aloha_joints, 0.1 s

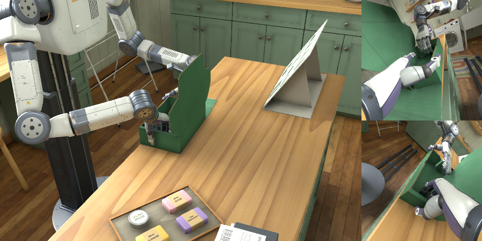R joints 19 27 -45 102 58 -73 -50, 400 -54 831, 1 -4 -100, -5 100 -4, 36, tips 15 23 123, 21 72 125, 5 75 125, -12 71 122, -28 73 109. L joints -7 24 -2 91 90 -72 -74, 388 169 814, -3 -51 -86, -42 79 -45, 75, tips 92 -58 82, 27 -143 97, 4 -153 102, -18 -145 97, -34 -125 83. Torso joints 802. Base. Camera 996 -985 1624, -39 74 -55, 89 45 -3
[-0.128, 0.412, -0.037, 1.586, 1.566, -1.254, -1.299, 0.78, 0.092, -0.058, 0.082, 0.027, -0.143, 0.097, 0.004, -0.153, 0.102, -0.018, -0.145, 0.097, -0.034, -0.125, 0.083, 0.334, 0.473, -0.780, 1.772, 1.020, -1.267, -0.880, 0.37, 0.015, 0.023, 0.123, 0.021, 0.072, 0.125, 0.005, 0.075, 0.125, -0.012, 0.071, 0.122, -0.028, 0.073, 0.109, 0.802, 0.000, 0.000, 0.000]

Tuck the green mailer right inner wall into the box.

[-0.123, 0.411, -0.040, 1.576, 1.564, -1.257, -1.289, 0.77, 0.091, -0.060, 0.082, 0.027, -0.144, 0.097, 0.004, -0.153, 0.102, -0.018, -0.145, 0.097, -0.037, -0.128, 0.078, 0.358, 0.456, -0.817, 1.761, 0.953, -1.303, -0.834, 0.18, 0.016, 0.029, 0.122, 0.021, 0.068, 0.125, 0.005, 0.073, 0.125, -0.012, 0.069, 0.122, -0.028, 0.072, 0.109, 0.802, 0.000, 0.000, 0.000]
